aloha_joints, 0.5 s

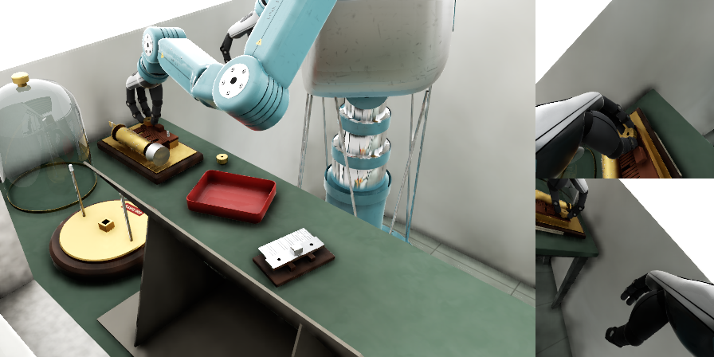R joints -2 13 -43 134 -22 -91 39, 323 -89 95, 0 0 -100, 100 0 0, 55, tips 15 12 124, 21 82 126, 4 82 125. L joints 27 43 -42 110 32 -59 22, 467 194 70, -1 0 -100, -91 42 1, 14, tips 14 -32 124, 24 -60 125, 5 -62 125. Torso joints 310. Base. Camera -24 1139 617, 19 -80 -57, -98 -22 -1
[0.478, 0.752, -0.741, 1.913, 0.566, -1.030, 0.388, 0.15, 0.014, -0.032, 0.124, 0.024, -0.060, 0.125, 0.005, -0.062, 0.125, -0.038, 0.221, -0.745, 2.341, -0.387, -1.587, 0.678, 0.57, 0.015, 0.012, 0.124, 0.021, 0.082, 0.126, 0.004, 0.082, 0.125, 0.310, 0.000, 0.000, 0.000]

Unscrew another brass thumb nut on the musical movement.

[0.382, 0.343, -0.635, 1.894, -0.169, -1.661, 1.176, 0.01, 0.018, -0.061, 0.112, 0.021, -0.045, 0.120, 0.005, -0.047, 0.118, -0.037, 0.219, -0.747, 2.340, -0.389, -1.588, 0.678, 0.58, 0.015, 0.011, 0.124, 0.021, 0.083, 0.126, 0.004, 0.082, 0.125, 0.310, 0.000, 0.000, 0.000]
